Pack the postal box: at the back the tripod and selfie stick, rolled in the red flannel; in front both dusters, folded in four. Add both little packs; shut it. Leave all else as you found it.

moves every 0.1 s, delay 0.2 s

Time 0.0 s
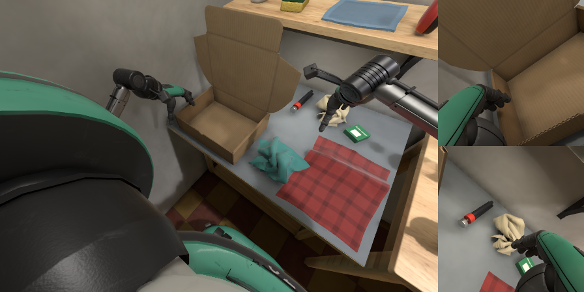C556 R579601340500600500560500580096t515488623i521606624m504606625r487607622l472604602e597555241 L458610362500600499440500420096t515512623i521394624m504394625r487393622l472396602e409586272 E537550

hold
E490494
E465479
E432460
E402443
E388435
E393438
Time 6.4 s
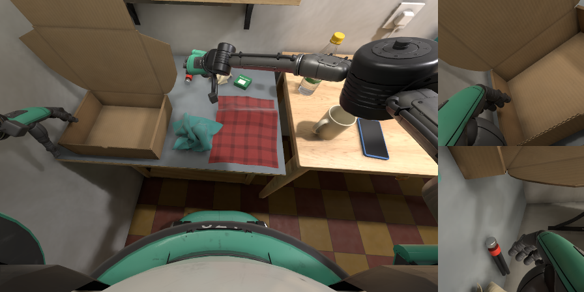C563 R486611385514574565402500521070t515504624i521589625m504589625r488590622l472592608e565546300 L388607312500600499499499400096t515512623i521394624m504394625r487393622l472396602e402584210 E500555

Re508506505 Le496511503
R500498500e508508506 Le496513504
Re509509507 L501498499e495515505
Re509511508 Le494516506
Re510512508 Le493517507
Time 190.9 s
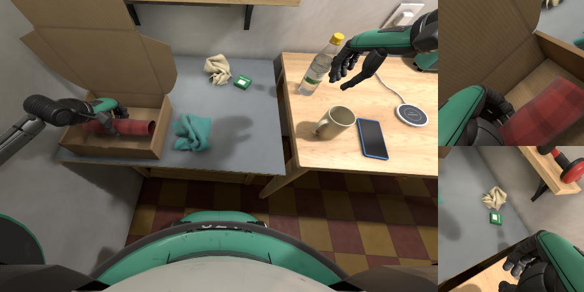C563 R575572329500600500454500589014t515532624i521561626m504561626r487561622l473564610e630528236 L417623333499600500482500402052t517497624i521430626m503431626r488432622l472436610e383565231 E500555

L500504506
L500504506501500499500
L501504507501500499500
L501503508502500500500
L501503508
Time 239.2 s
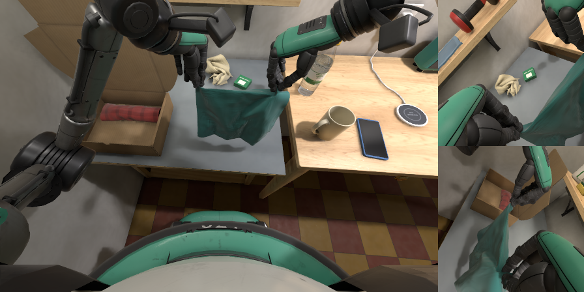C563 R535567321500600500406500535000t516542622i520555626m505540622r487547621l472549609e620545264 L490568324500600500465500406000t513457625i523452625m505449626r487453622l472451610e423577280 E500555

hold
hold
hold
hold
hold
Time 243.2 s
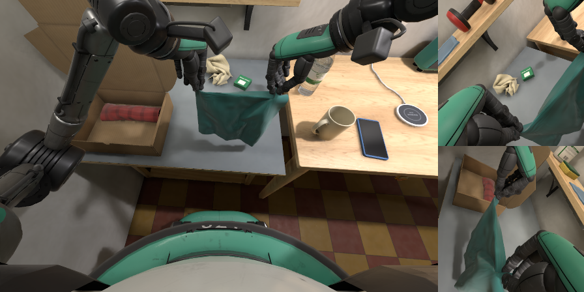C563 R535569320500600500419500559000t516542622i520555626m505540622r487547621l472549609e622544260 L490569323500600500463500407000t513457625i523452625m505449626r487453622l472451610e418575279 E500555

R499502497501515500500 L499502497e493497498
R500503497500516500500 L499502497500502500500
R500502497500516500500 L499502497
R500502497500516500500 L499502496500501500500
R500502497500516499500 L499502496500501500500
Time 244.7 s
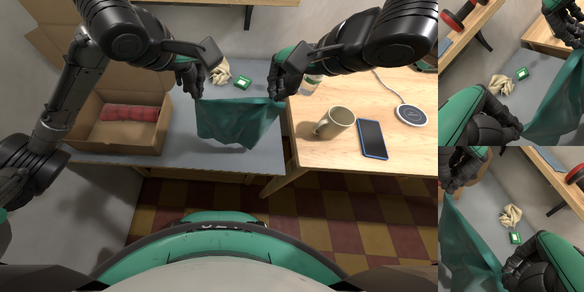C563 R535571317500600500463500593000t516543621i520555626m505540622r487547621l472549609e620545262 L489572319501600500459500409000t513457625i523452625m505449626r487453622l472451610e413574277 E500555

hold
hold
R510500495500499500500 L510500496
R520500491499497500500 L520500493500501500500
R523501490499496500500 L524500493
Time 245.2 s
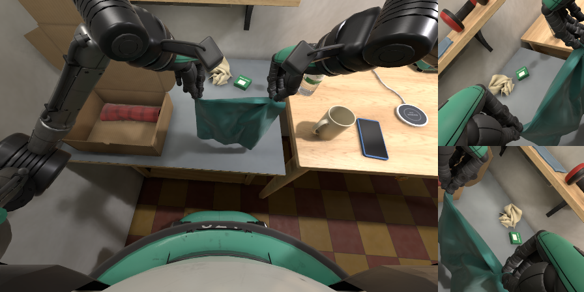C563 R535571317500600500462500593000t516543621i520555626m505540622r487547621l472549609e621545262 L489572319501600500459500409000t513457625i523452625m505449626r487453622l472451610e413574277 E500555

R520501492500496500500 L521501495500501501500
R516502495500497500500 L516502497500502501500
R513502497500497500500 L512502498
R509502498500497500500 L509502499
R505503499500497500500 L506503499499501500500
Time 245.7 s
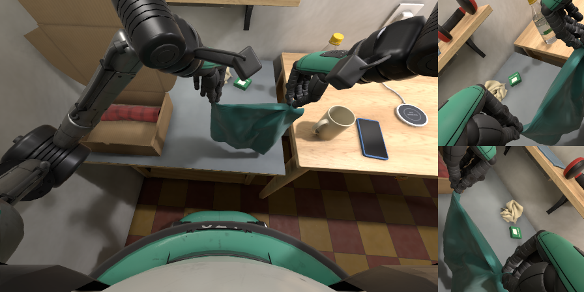C563 R545572313500600500457500590000t516543621i520555626m505540622r487547621l472549609e627537248 L500573317499600500457500410000t513457625i523453625m505449626r487453622l472451610e421574281 E500555

R501507501499497500500 L502507501
R499511503499497500500 L498511503
R497515505500497500500 L495515505
R496516507 L495516507501500499500
R495515508500498500500 L495515509
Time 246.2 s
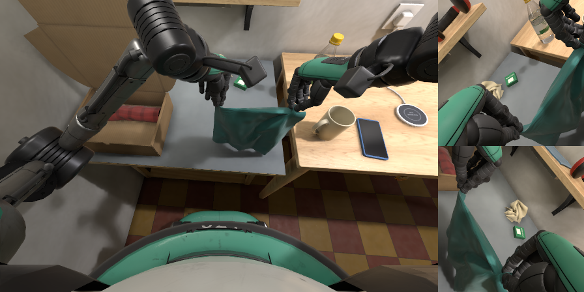C563 R547576314500600499452501588000t516543621i520555626m505540622r487547621l472549609e629535244 L502577317499600499456499410000t513457625i523453625m505449626r487453622l472451610e422575281 E500555

R495513510500498500500 L495513510
R495512512501498500500 L495513512
R495512513501498500500 L494512513
R495512514500497500500 L494511514
R495511515 L494511515
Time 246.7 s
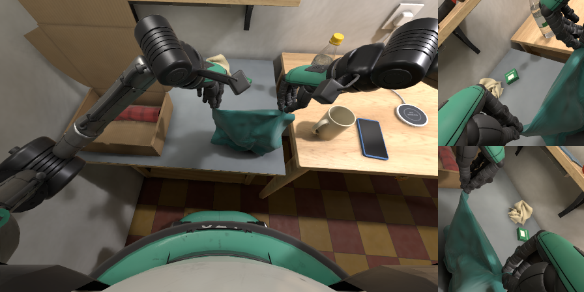C563 R544584319500600499448501586000t516543621i520555626m505540622r487547621l472549609e627541249 L499584323500600500456500410000t513457625i523453625m505449626r487453622l472451610e418577277 E500555

R495511516500498500500e494508513 L494511516
R495511516500498500500 L494511516
R495511516501498500500 L495512516
R495512515501497500500 L495512516
R496513514500497500500 L495512515
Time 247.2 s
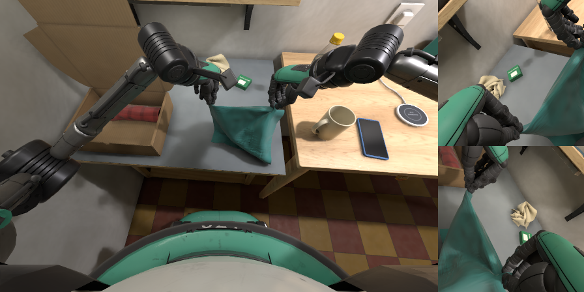C563 R541590327500600499445501583000t516543621i520555626m505540622r487547621l472549609e623546255 L496590331500600499456500410000t513457625i523453625m505449626r487453622l472451610e416577275 E500555

R496512514500497500500 L496512514
R497513514501496500500 L496513514
R497513514501496500500 L496513514
R496513514500496501500 L496513514
R497513515500496500500 L496513514
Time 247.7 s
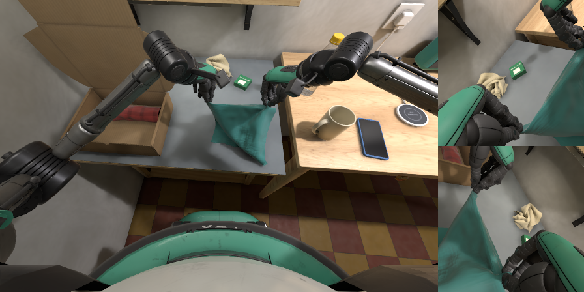C563 R539597335500600499439501579000t516543621i520555626m505540622r487547621l472549609e619551261 L494597339500600499456500410000t513457625i523453625m505449626r487453622l472451610e415578274 E500555

R497513515501497500500 L496514514
R497513514501497500500 L497514514
R498514513500496500500 L497513514
R498513514500496500500 L497512514
R498513515500496500500 L497513514
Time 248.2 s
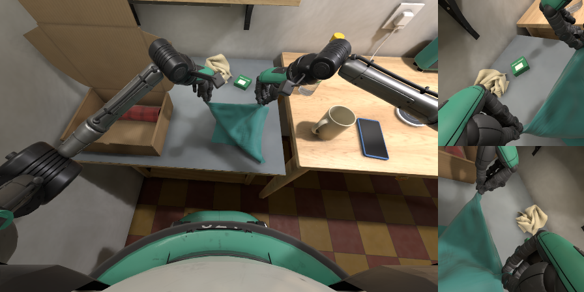C563 R537604343500600499434501575000t516543621i520555626m505540622r487547621l472549609e615556266 L492605347500600499456500410000t513457625i523453625m505449626r487453622l472451610e416578274 E500555

R498513514501496500500 L498513514
R499513514501496500500 L498512514
R499513514500496500500 L498512514
R499512514500496500500 L498512514
R499512514500495500500 L498512515
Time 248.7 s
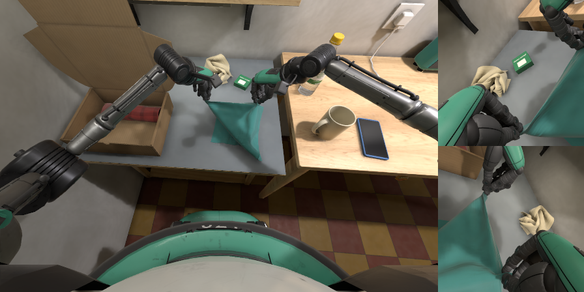C563 R536612351500600499428500570000t516543621i520555626m505540622r487547621l472549609e609559270 L491612354500600499456500410000t513457625i523453625m505449626r487453622l472451610e419579275 E500555

R499513514501495500500i499483493 L499512515
R499513514501496500500 L499513514
R500512514500496500500 L498513514
R500511515500495500500 L499512514
R500512515501495500500 L499512514
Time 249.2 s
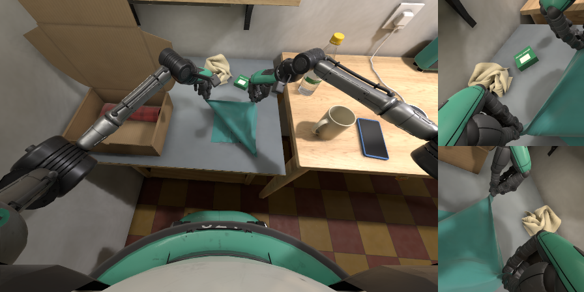C563 R536619359500600499423500563000t515543621i519555626m505541622r487547621l472549609e603563275 L490619362500600499456499410000t513457625i523453625m505449626r487453622l472451610e423578278 E500555

R500512513501496500500 L499511513
R500507508 L499507508
R501502503500499500500
hold
R500499499
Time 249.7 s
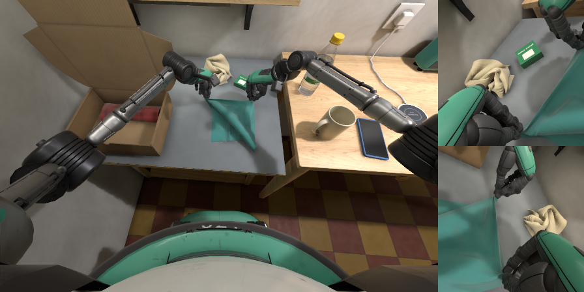C563 R535624365500600499418500558000t515543621i518555626m505541622r487547621l472549609e596565279 L490624368500600499456500410000t513457625i523453625m505449626r487453622l472451610e427578280 E500555

hold
hold
R501491496501501500500 L501491496
R502482492501502501500 L501483492501500500500
R502478491501503501500 L501479491502500500500e489496498
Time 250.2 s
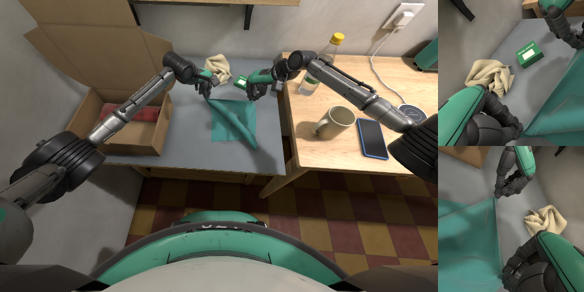C563 R535624365500600499418500558000t515543621i518555626m505541622r487547621l472549609e596565280 L490624368500600500456500410000t513456625i523453625m505449626r487453622l472451610e427578280 E500555

R501479491501503501500 L501479491502500499500
R501479492501502502500 L501479492502500499500
R501480492501502502500 L501480492
R501480493501502501500e512490495 L502480492501501499500
R502480493501502501500 L502480492502501499500
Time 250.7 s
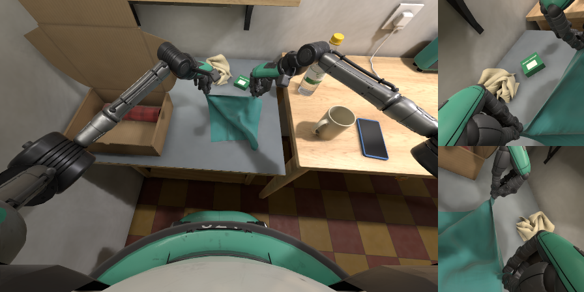C563 R536613360497600502421496562000t515543621i518555626m505541622r487547621l472549609e603562276 L491613364501600503456504410000t513457625i523453625m505449626r487453622l472451610e422577279 E500555

R501480493501502502500 L501480493502500499500
R501479494501502502500 L501480494
R501480494 L501481494501500500500
R501481494 L502481493
R502481493500500500500 L502481493
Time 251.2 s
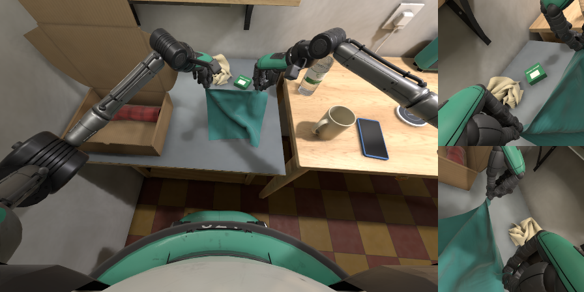C563 R537602357495600505424493564000t515543621i518555626m505541622r487547621l472549609e608558273 L492603360503600506456507411000t513457625i523453625m505449626r487453622l472451610e420576279 E500555

R501481493 L502481494
R501481494 L502481494
R502481495 L502481494
R502481495 L501481495
R501482496 L501481496
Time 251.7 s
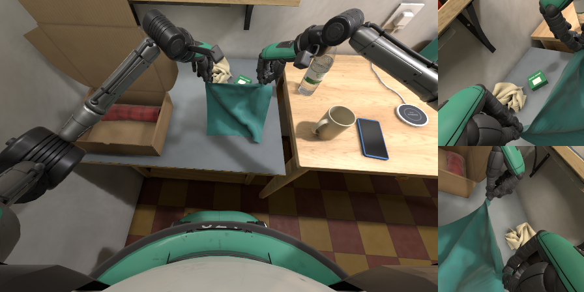C563 R537592353495600505424493565000t515543621i518555626m505541622r487547621l472549609e611554271 L493593357503600507456507411000t513457625i523453625m505449626r487453622l472451610e419574280 E500555

R501482497 L501481497
R501481498 L501481498
R501481499 L501481499
R501482500 L501482500
R500481501 L501482501
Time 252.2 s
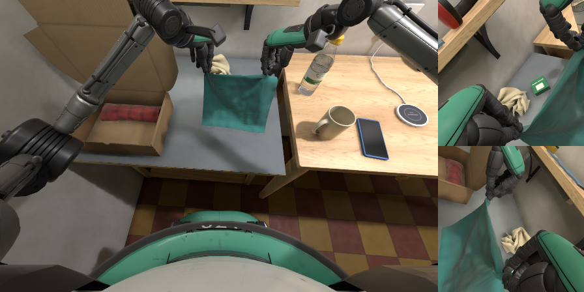C563 R538582352495600505424493565000t515543621i518555626m505541622r487547621l472549609e613551271 L493583355503600507456507411000t513457625i523453625m505449626r487453622l472451610e419571283 E500555

R500481501 L501482501
R500482501 L501481501
R501482502 L501481502
R501482503 L501481503
R501483503 L500483503
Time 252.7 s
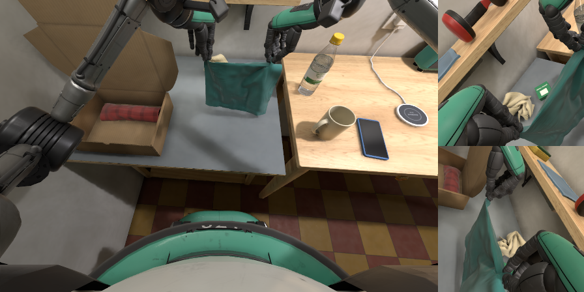C563 R538572352495600505424493565000t515543621i518555626m505541622r487547621l472549609e612548273 L494573356502600507456507411000t513457625i523453625m505449626r487453622l472451610e421567286 E500555

R500489502 L500490502
hold
L500499500
hold
hold
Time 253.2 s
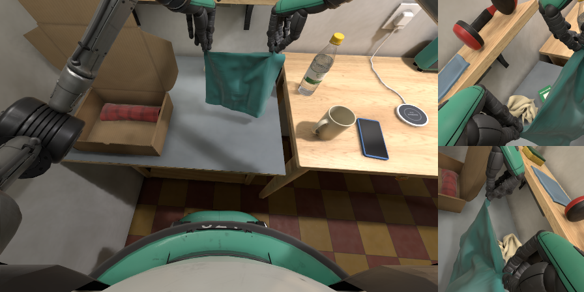C563 R539567353495600505424493565000t515543621i518555626m505541622r487547621l472549609e611546275 L494568357502600507456507411000t513457625i523453625m505449626r487453622l472451610e423564289 E500555

hold
hold
hold
hold
hold
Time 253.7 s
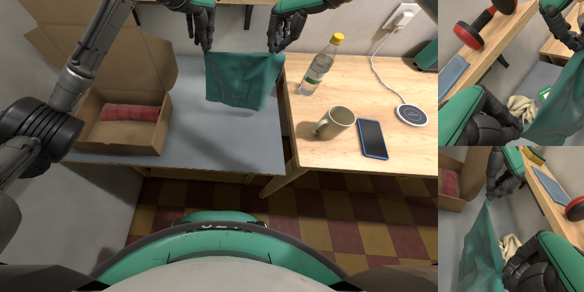C563 R538567353495600505424493565000t515543621i518555626m505541622r487547621l472549609e611546275 L494567357502600507456507411000t513457625i523453625m505449626r487453622l472451610e423564289 E500555

hold
hold
hold
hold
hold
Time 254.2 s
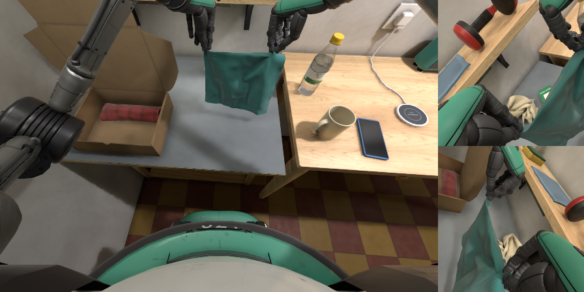C563 R538567353495600505424493565000t515543621i518555626m505541622r487547621l472549609e611546275 L494567357502600507456507411000t513457625i523453625m505449626r487453622l472451610e423564289 E500555

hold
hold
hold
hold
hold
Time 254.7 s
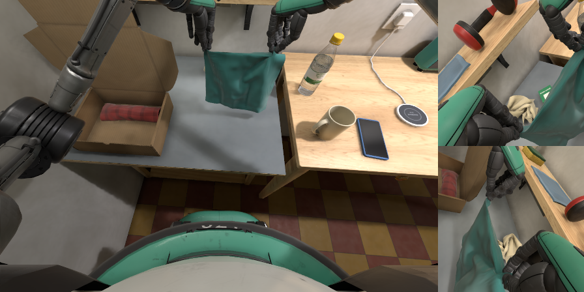C563 R538567353495600505424493565000t515543621i518555626m505541622r487547621l472549609e611546275 L494567357502600507456507411000t513457625i523453625m505449626r487453622l472451610e423564289 E500555

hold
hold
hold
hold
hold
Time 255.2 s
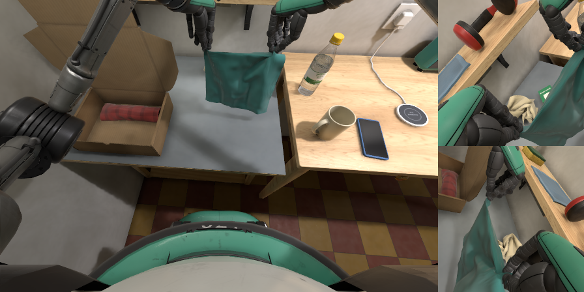C563 R538567353495600505424493565000t515543621i518555626m505541622r487547621l472549609e611546275 L494567357502600507456507411000t513457625i523453625m505449626r487453622l472451610e423564289 E500555

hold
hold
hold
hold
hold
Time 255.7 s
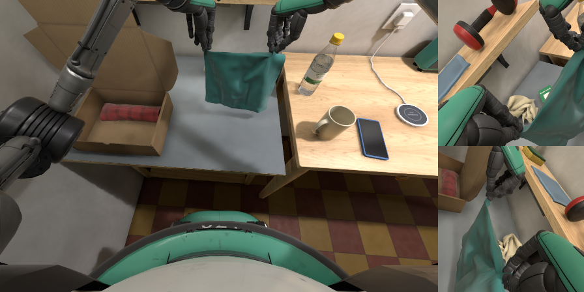C563 R538567353495600505424493565000t515543621i518555626m505541622r487547621l472549609e611546275 L494567357502600507456507411000t513457625i523453625m505449626r487453622l472451610e423564289 E500555

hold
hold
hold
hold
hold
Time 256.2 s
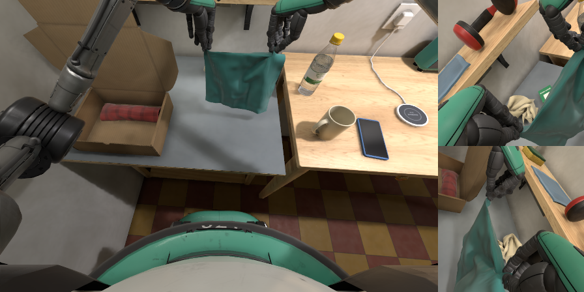C563 R538567353495600505424493565000t515543621i518555626m505541622r487547621l472549609e611546275 L494567357502600507456507411000t513457625i523453625m505449626r487453622l472451610e423564289 E500555

R500507507e498499502 L500507507
R500513514 L500514513
R500516515 L500516514
R500516512 L499515512
R500514508 L500513509
R501512506 L500513506
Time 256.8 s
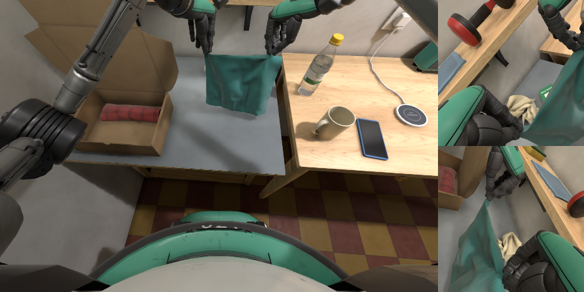C563 R538571358495600504424493564000t515543621i518555626m505541622r487547621l472549609e609547277 L494572361502600506456507411000t513457625i523453625m505449626r487453622l472451610e424565289 E500555

R501511504 L500512503
R500511501 L500511501
R500510498 L500509499
R500508495 L500508495
R500507491 L500507491
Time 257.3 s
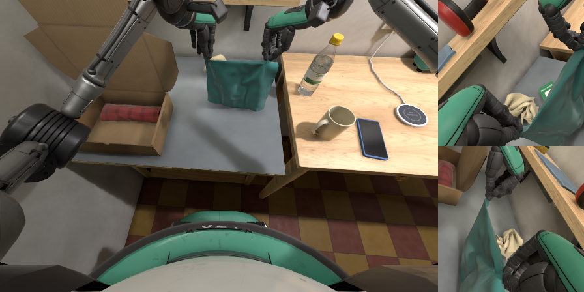C563 R539578361495600504424493564000t515543621i518555626m505541622r487547621l472549609e608550277 L494579365503600507456507411000t513457625i523453625m505449626r487453622l472451610e424567288 E500555

R500507488 L499507488
R500507487 L500507487e492504494
R500506487 L500507487
R500507487 L500507488
R500508488 L500508488
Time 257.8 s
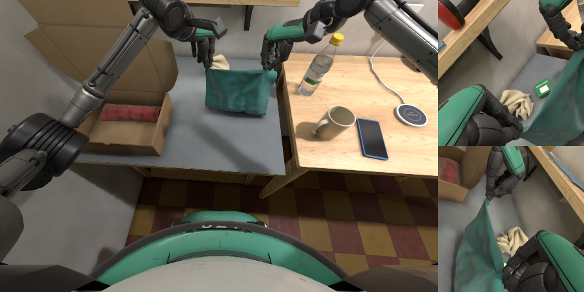C563 R538583356495600505424493565000t515543621i518555626m505541622r487547621l472549609e610551274 L494583360502600507456507411000t513457625i523453625m505449626r487453622l472451610e422570285 E500555

R500509488 L500509488
R500509488 L500509488
R500509487 L500509487
R500509487 L500509487
R500509487 L500510487
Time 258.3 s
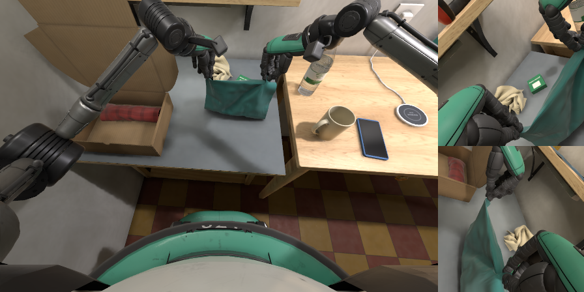C563 R538587350495600505424493565000t515543621i518555626m505541622r487547621l472549609e614552269 L494588353503600507456507411000t513457625i523453625m505449626r487453622l472451610e419573281 E500555

R500509487 L500510487
R500509487 L500510487
R500510487 L500509487
R500510487 L500509487
R500510487 L499511487
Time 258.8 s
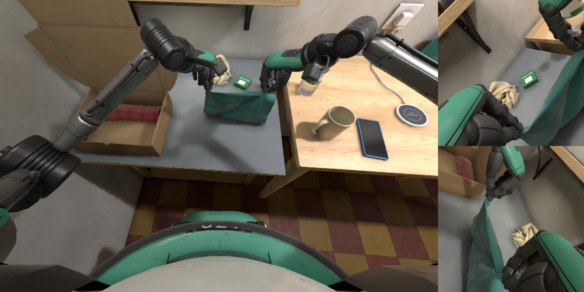C563 R539592343495600505424493565000t515543621i518555626m505541622r487547621l472549609e617552264 L494593346503600507456507411000t513457625i523453625m505449626r487453622l472451610e416576276 E500555

R500510487 L500511487
R500511486 L500511486
R500511486 L500511486
R500512486 L500512487
R500512487 L500512487
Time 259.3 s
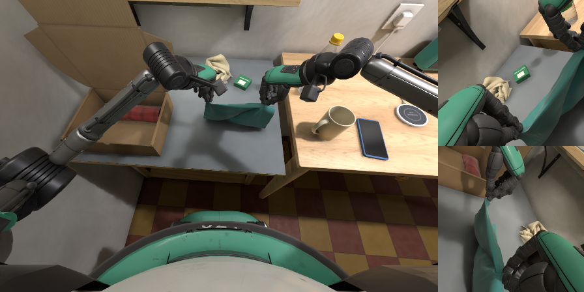C563 R539598336495600505424493565000t515543621i518555626m505541622r487547621l472549609e620552259 L494599339503600507456507411000t513457625i523453625m505449626r487453622l472451610e413579271 E500555

R500512486 L500512486
R500512486 L500512486
R500512486 L500512486
R500512487 L500512486
R500512486 L500512487
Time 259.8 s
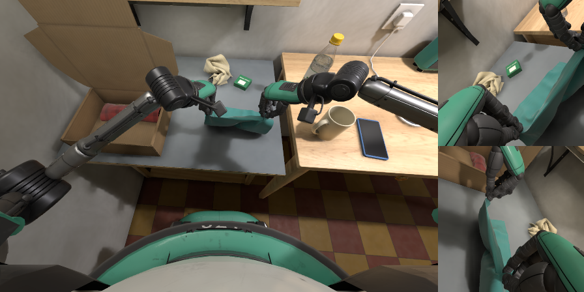C563 R538605329495600505424493565000t515543621i518555626m505541622r487547621l472549609e622552254 L494605332503600507456507411000t513457625i523453625m505449626r487453622l472451610e410582265 E500555

R500512486 L500512486
R500511486 L500512486
R500511486 L500511486
R500511487 L500511486e494500492
R500511486 L500511487
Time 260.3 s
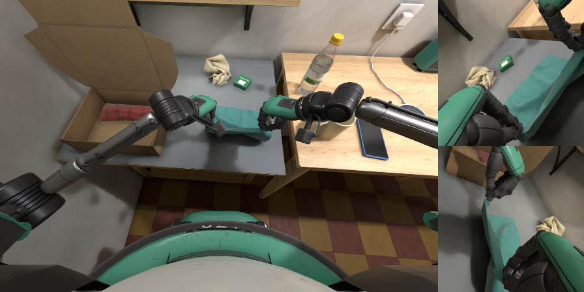C563 R538611321494600505424493565000t515543621i518555626m505541622r487547621l472549609e624551250 L494612325503600507456507411000t513457625i523453625m505449626r487453622l472451610e408584260 E500555

R500511486 L500511487
R500511486 L500510486
R500510486 L500511486
R500510487 L499511486
R500510487 L500510486
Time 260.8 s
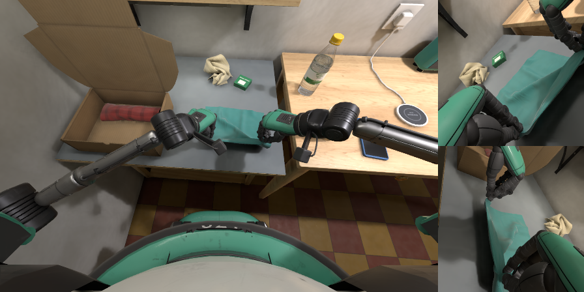C563 R538617314494600505424493565000t515543621i518555626m505541622r487547621l472549609e625551246 L494618317503600507456507411000t513457625i523453625m505449626r487453622l472451610e406584255 E500555

R499510487 L500510487
R500510486 L500510487
R500509487 L500509488
R500509488 L500509488
R500508488 L500509488
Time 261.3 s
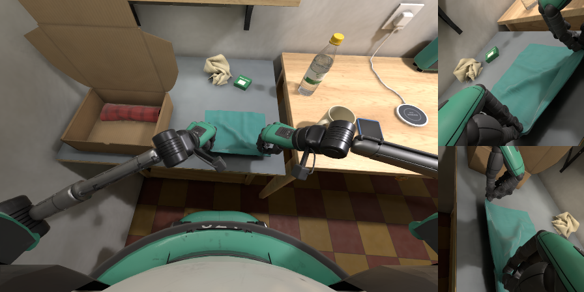C563 R538623307494600505424493565000t515543621i518555626m505541622r487547621l472549609e626550243 L494624310503600507456507411000t513457625i523453625m505449626r487453622l472451610e404585249 E500555

R500508488 L500508488
R500508488 L500508488
R500507490 L500507489
R500504493 L500504493
hold
